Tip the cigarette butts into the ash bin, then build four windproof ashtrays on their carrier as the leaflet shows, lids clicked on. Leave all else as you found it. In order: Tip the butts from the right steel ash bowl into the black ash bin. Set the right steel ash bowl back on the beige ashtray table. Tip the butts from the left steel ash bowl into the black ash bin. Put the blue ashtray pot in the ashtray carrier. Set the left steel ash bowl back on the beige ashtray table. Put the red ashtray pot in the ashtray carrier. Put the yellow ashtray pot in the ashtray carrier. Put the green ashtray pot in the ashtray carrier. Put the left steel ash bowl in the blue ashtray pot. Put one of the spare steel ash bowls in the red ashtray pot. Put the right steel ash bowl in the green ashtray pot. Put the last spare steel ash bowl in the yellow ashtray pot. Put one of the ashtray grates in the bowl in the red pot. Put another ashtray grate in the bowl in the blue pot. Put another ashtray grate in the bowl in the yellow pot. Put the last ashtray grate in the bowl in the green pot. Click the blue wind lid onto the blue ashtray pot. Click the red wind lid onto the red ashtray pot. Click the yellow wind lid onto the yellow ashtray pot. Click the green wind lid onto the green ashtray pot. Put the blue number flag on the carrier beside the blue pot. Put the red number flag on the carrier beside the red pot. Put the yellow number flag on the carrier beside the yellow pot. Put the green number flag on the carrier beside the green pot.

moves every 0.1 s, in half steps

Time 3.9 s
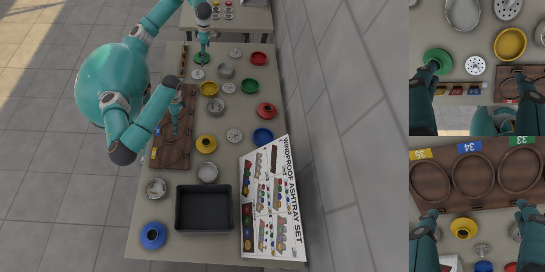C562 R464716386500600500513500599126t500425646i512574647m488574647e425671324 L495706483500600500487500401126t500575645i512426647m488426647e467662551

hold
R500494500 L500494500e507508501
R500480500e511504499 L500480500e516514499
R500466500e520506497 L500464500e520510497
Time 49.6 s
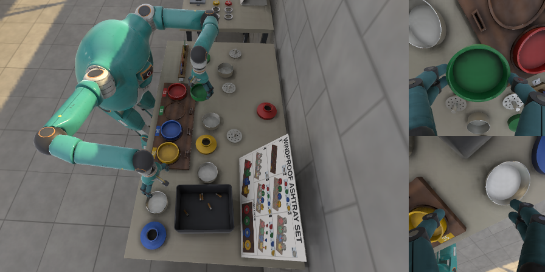C562 R444727312500600501445501416110t500436646i512563647m488563647e371657329 L486723432501600500421501561097t500560645i512447646m488446646e502676506

R487502396 L380522455499512502500
R490504424 L382526457499512502500
R496502456 L400522463499510502500
R498502483 L425516472502508501500
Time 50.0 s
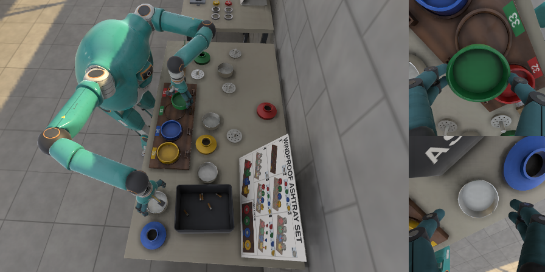C562 R442727298500600501445501416110t500436646i512563647m488563647e375658328 L462728424501600500426500567097t500560645i512447646m488446646e498679491

L458510485
L486502495499502502500
L498500499
hold
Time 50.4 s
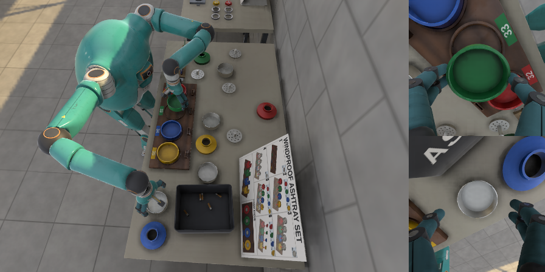C562 R442727298500600500445500416110t500436646i512563647m488563647e375658328 L459729422500600500427500569096t500560645i512447646m488446646e496679487

hold
R500514500 L493504489
R502532501t500501500i500499500m500499500 L483512477
R500544500t500509500i500491500m500490500 L479518471
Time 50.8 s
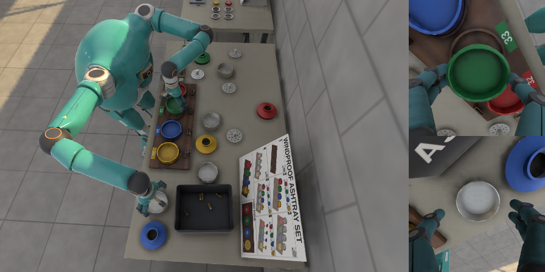C562 R442732298500600500445500416109t500437646i512562647m488562647e375658328 L456731419500600500427500569096t500560645i512447646m488446646e495680484

R500546497t500511500i500489500m500488500 L481520475
R500542500t500510500i500489500m500488500 L488518486
R502536501t500507500i500489500m500488500 L496518495
R502522501t500505500i500488500m500488500 L500518500
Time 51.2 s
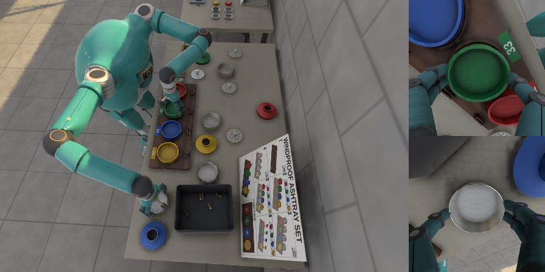C562 R442740298500600500445500416086t500447646i512550647m488549647e377659328 L454735416500600500427500569096t500560645i512447646m488446646e493682480

R500508500t500497500i500498500m500498500 L502516501
Rt500505501i500496500m500496500 L500512500
Rt500514501i500492500m500492500 L500512500
Rt500516501i500491500m500491500
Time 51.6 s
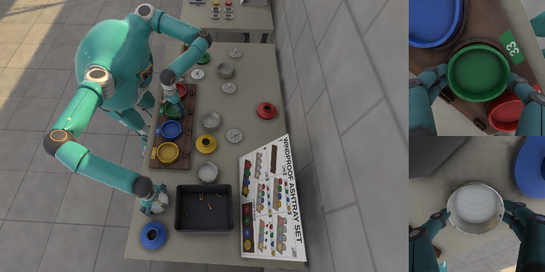C562 R442741298500600500445500416084t500446646i512548647m488547647e377659328 L455738416500600500427500569096t500560645i512447646m488446646e493684480

Rt500520499i500485499m500485499
Ri500484499m500484499 L500502500
hold
Rt500518499 Lt500483502i500515501m500514501
R499484507500496500500 Lt500492501i500507501m500506501
R501460518500490500500 L500500500t500501500i500499500m500499500
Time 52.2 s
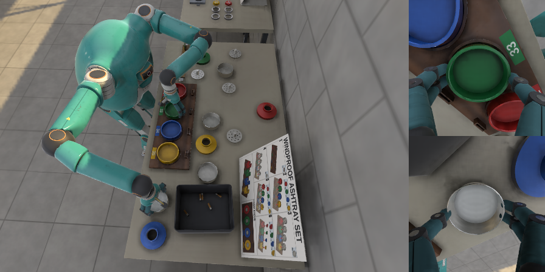C562 R442738299500600500447500415083t500447646i512548646m488547646e377659328 L455738416500600500427500569098t500561645i512446646m488446646e493684480

R504446551500472500500 Lt500502500i500498500m500498500
R509446590500450500500 Lt500503500i500497500m500497500
R509452616500436500500 L499498502t500503500i500496500m500496500
R509458626500430500500 L500494500t500507500i500489500m500490500
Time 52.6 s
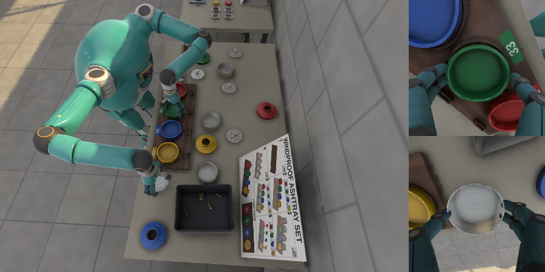C562 R443727319500600500484500401083t500447646i512548646m488547646e370657329 L454738416500600500427500569105t500565645i512443646m488442646e493684480

R508466630502428501500 L500476500t500505500i500489500m500490500
R508474633502426501500 L502454501
R510484634502424501500 L518446516t500499500i500497500
R510492637502424501500 L541450542t500496500i500503500m500502500
